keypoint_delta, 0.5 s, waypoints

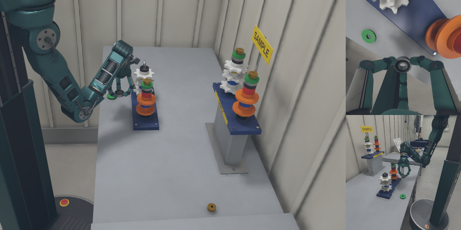R -149 875 1241, 0 100 -1, 25 -1 -97, 37, tips 0 -28 152, 22 13 152, -23 13 152. Base. Camera 995, 5 62 78, 100 -9 0

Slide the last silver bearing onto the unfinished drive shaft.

R579386608508499488491500516t500506498i492495497m507496498 B500500500
